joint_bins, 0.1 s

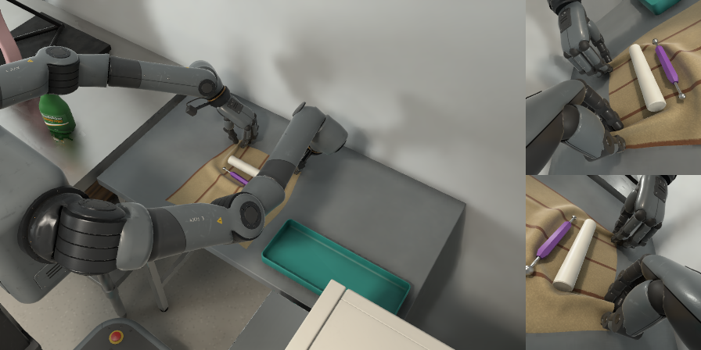R joints 49 27 -27 48 77 -73 -71, 672 -201 16, 1 -1 -100, 22 97 -1, 12, tips 16 31 124, 25 60 124, 6 60 124, -13 55 121. L joints 68 21 -77 53 102 -42 -40, 660 -33 17, 0 -1 -100, -30 95 -1, 7, tips 16 -33 124, 24 -56 125, 6 -57 125, -13 -56 121. Torso joints 740. Base. Camera -105 -698 1131, 50 38 -78, 60 -80 0

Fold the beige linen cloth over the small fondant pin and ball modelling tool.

128 127 128 128 128 128 129 11 128 128 128 128 126 129 128 126 128 128 126 128 128 127 128 127 128 128 128 0 129 126 127 128 130 127 128 130 128 128 130 128 128 128 128 128
